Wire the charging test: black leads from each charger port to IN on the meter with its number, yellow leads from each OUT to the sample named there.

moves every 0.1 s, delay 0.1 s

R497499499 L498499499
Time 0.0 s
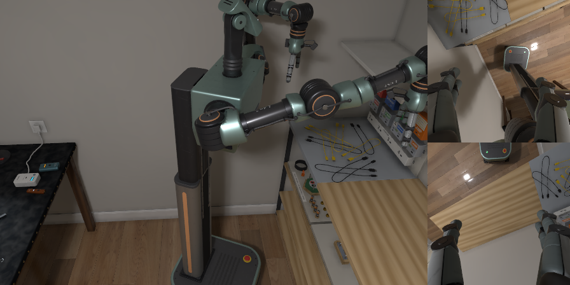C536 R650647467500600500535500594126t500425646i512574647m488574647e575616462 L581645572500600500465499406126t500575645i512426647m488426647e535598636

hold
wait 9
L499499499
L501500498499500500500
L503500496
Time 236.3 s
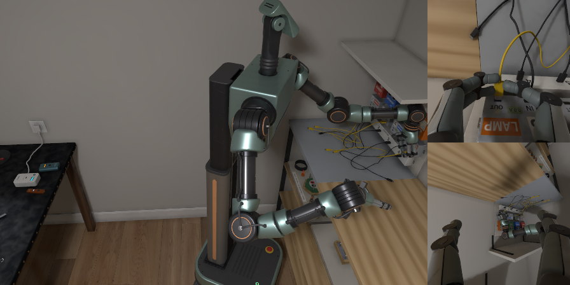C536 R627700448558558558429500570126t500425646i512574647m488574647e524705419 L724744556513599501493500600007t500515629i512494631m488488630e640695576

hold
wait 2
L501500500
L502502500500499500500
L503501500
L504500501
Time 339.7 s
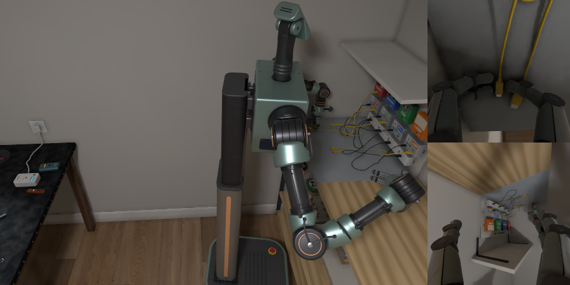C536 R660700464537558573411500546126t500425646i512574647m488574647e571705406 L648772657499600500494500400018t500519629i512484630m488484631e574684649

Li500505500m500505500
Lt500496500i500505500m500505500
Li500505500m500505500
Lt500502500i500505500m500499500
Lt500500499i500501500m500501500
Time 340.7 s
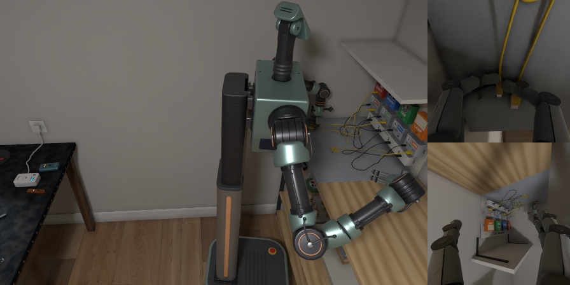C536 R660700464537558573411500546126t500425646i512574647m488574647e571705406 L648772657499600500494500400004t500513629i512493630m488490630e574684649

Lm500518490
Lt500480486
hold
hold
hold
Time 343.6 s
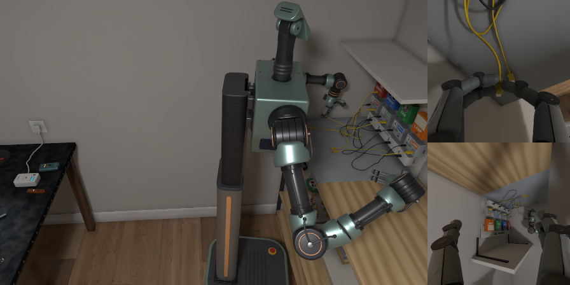C536 R660700464537558573411500546126t500425646i512574647m488574647e571705406 L659749650487598513432500427004t500512629i512493630m488489631e588692642

L520481485506541503500
L519481484506541503500
L519480484506543502500
L518479483506543501500
L517480483505542500500
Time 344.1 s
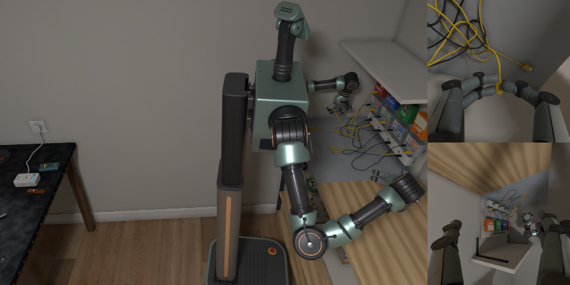C536 R660700464537558573411500546126t500425646i512574647m488574647e570705406 L670739642498596529400500493004t500512629i512493630m488489631e593699634

L517481483505542499500
L518481483505543498500
L517482485505542498500
L517482486504542498500
L517483487503543497500
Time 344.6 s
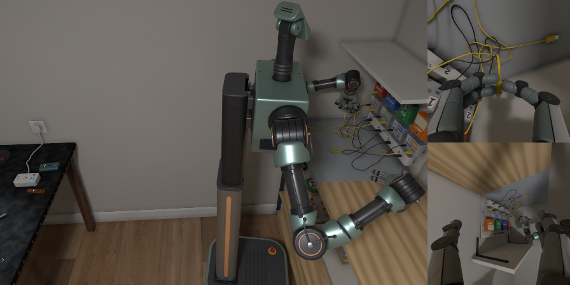C536 R660700464537558573411500546126t500425646i512574647m488574647e570705406 L680730634524593530422500563004t500512629i512493630m488489631e592697636

L518484487502542496500
L525485487502541496500
L534485487502538496500
L549488491501529496500
L558492496500518497500
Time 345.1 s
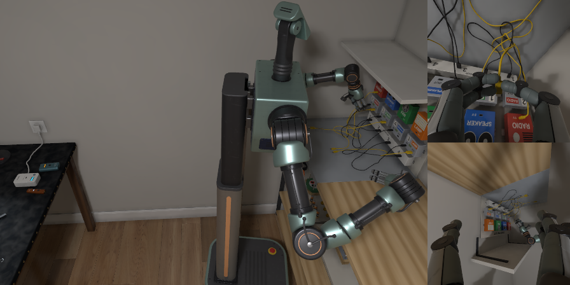C536 R660700464537558573411500546126t500425646i512574647m488574647e570705406 L695722627544589508482500598004t500512629i512493630m488489631e598695636

L555497499500509499500
L545499500
L532499502
L521499502
L509499502
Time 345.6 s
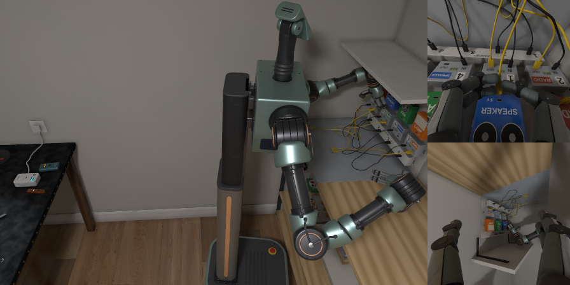C536 R660700464537558573411500546126t500425646i512574647m488574647e570705405 L719721627546589502494500600004t500512629i512493630m488489631e618696619

hold
hold
L499500500
hold
L499499500
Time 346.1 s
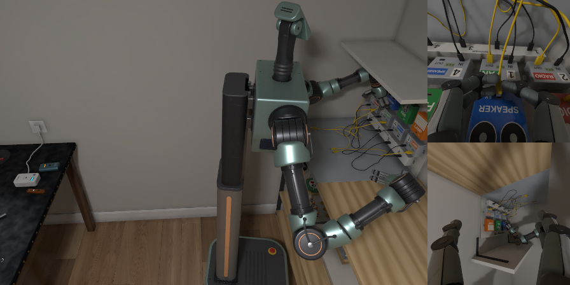C536 R660700464537558573411500546126t500425646i512574647m488574647e570705405 L721721627546589503494500600004t500512629i512493630m488489631e619695618

hold
hold
hold
hold
L499499501
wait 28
L500499500
L502499500
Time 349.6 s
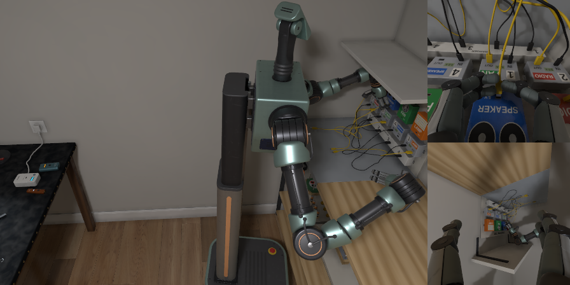C536 R660700464537558573411500546126t500425646i512574647m488574647e570705405 L721722628546589503493500600004t500512629i512493630m488489631e619695618

L503499500
L504499500500501500500
L504499500
L503499500
L502499500
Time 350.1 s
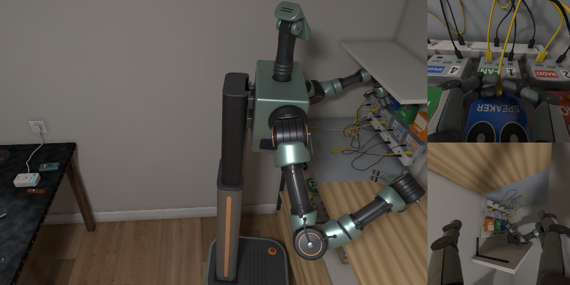C536 R660700464537558573411500546126t500425646i512574647m488574647e570705405 L724722628546589503494500600004t500512629i512493630m488489631e621694617

L503498500
L503497500
L502496500
L502494500
L502493500
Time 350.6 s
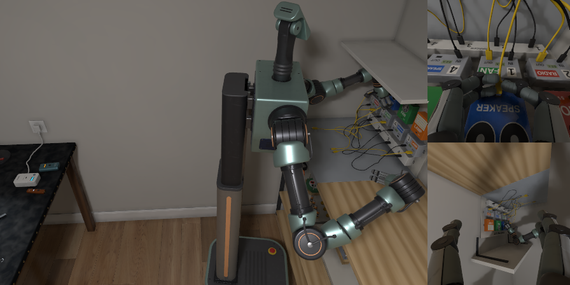C536 R660700464537558573411500546126t500425646i512574647m488574647e570705406 L724722628545589502494500600004t500512629i512493630m488489631e622694616

L503492500
L503491500
hold
hold
hold
